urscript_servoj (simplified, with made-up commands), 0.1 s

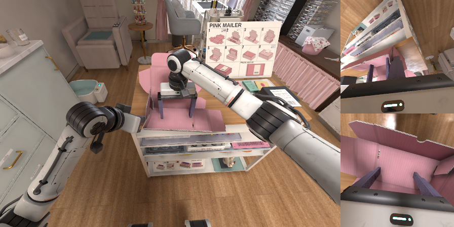R joints 67 6 -60 62 56 -101 46, 557 -53 715, 1 0 -100, -1 100 0, 119. L joints 23 20 -30 125 22 -90 19, 503 94 761, 61 -28 -74, 42 91 0, 0. Torso joints 214. Base. Head -3 48. Camera 148 -4 1182, 67 -4 -74, -5 -100 0
right: servoj([1.1642, 0.1050, -1.0401, 1.0836, 0.9717, -1.7606, 0.7986])
right: rq_move(17)
left: servoj([0.3978, 0.3566, -0.5237, 2.1782, 0.3778, -1.5767, 0.3237])
left: rq_move(255)
set_torso([0.214])
set_base([0.000, 0.000, 0.0000])
set_head([-0.0528, 0.8383])

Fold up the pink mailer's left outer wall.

right: servoj([1.1511, 0.1083, -1.0450, 1.0805, 0.9708, -1.7489, 0.7916])
right: rq_move(16)
left: servoj([0.3329, 0.4278, -0.4646, 2.2017, 0.4308, -1.5163, 0.2897])
left: rq_move(254)
set_base([0.000, 0.000, -0.0001])
